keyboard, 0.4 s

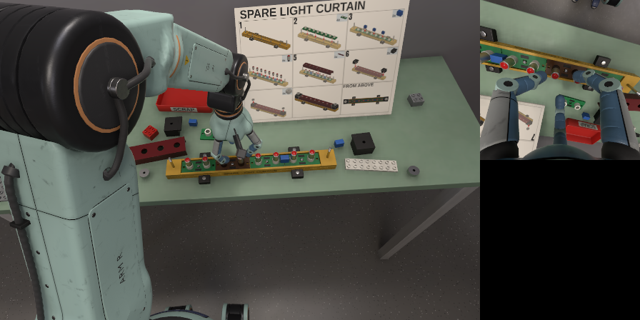R -57 643 428, 0 100 0, -97 0 26, 48, tips 0 -32 147, 28 16 147, -27 16 147. Base. Camera 722, -6 85 53, 100 7 0

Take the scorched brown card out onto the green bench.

> f5 x2 thumb 0 1 0 index -4 -2 1 middle 4 -2 1
